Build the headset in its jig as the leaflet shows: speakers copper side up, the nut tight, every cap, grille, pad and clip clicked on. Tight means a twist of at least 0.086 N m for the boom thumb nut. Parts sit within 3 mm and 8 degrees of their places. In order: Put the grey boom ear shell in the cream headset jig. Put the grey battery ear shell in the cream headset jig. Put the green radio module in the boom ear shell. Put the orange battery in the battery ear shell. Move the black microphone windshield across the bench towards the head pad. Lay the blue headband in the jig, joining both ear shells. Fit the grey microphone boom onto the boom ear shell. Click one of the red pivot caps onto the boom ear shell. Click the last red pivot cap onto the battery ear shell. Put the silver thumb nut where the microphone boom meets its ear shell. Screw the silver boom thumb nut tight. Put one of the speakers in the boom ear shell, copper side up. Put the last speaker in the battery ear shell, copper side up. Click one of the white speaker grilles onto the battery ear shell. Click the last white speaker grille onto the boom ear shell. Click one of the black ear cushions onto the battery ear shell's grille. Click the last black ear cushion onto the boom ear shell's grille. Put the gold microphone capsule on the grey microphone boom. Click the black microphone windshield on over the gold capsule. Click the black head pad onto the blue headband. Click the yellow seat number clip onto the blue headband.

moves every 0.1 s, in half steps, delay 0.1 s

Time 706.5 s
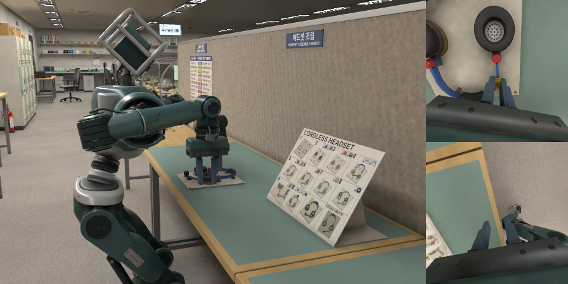C512 R496586519500600500406500466030e431542483 L507623683502600500499500600012e451554732

hold
L500514500
L500506500
L500500500
L500494500
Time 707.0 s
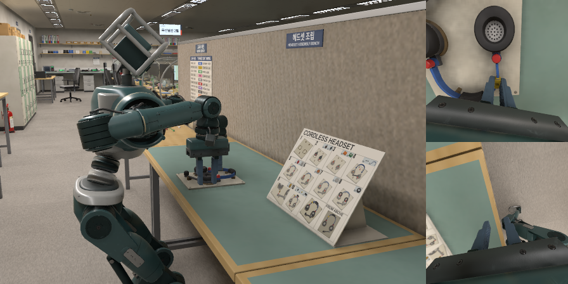C512 R496586519500600500406500466030e430542483 L507623683502600500499500600012e451554732

L500492500
hold
hold
hold
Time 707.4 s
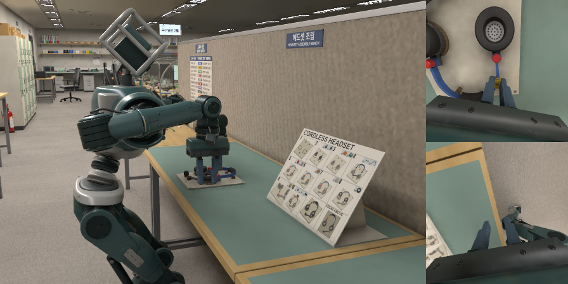C512 R496586519500600500406500466030e431542483 L507622683502600500499500600012e451554732

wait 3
L500504502
L500506502500500500511
L500506502
hold
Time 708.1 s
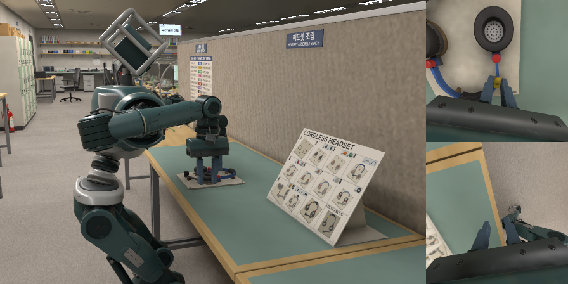C512 R496586519500600500406500466030e431542483 L507623683502600500499500600021e451554732

hold
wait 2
L498476500
L498452500500500500537e497474504
Re498504500 L494442499e493470505
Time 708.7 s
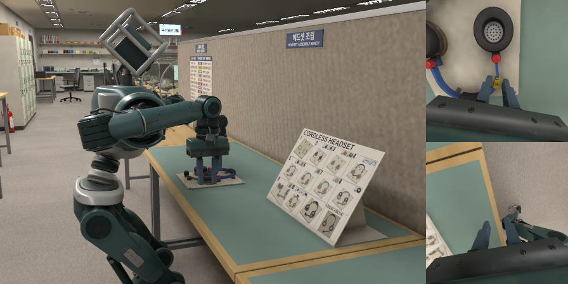C512 R496586519500600500406500466030e431542483 L507621684502600500499500600023e451554733

L485442495e493470507
L469436490
L454424485
L444424483
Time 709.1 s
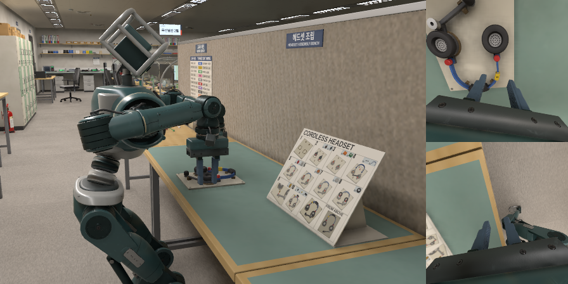C512 R496586519500600500406500466030e431543483 L504608682502600500499500600051e449547734

L444430483
L456444485
L469462490
L485480495
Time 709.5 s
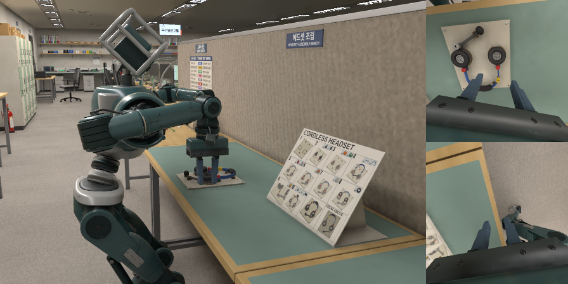C512 R496586519500600500406500466030e431543483 L493593679503600500499500600060e444541737

hold
hold
hold
hold
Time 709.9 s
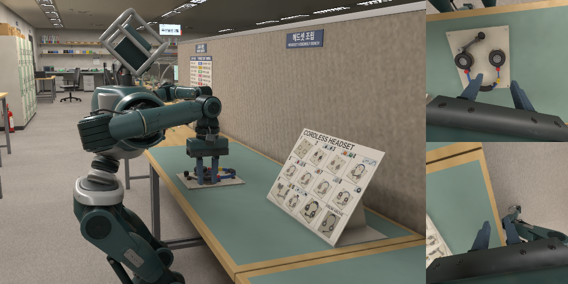C512 R496586519500600500406500466030e431543483 L491590678502600500499500600060e443540737

hold
hold
hold
hold
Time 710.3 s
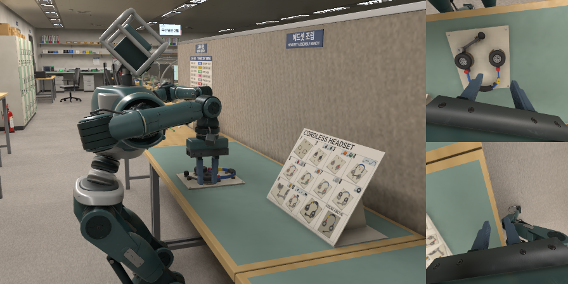C512 R496586519500600500406500466030e431543483 L491591678502600500499500600060e443540737

hold
hold
hold
hold
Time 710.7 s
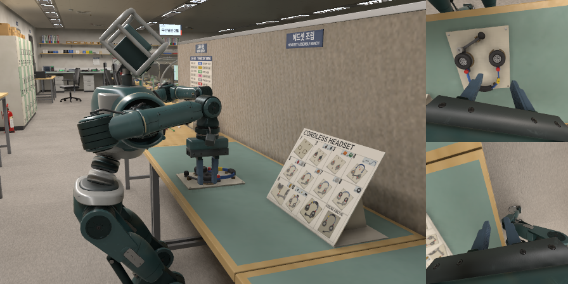C512 R496586519500600500406500466030e431543483 L491591678502600500499500600060e443540737

done
